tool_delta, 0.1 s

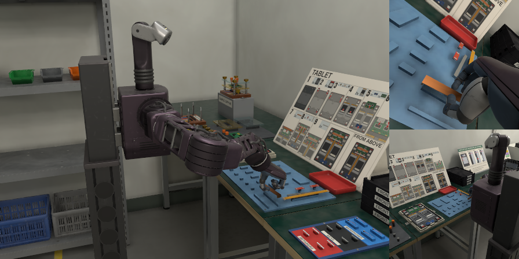R 232 535 1104, -2 99 10, 97 0 24, 4, tips 14 26 91, 16 48 92, 5 37 59, -8 34 52, -18 33 47. Base. Camera 565, -1 28 96, 100 2 0

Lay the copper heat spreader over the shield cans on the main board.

R538512496500500500497t500502499i501498498m500500500r500500500l501500500 B500500500
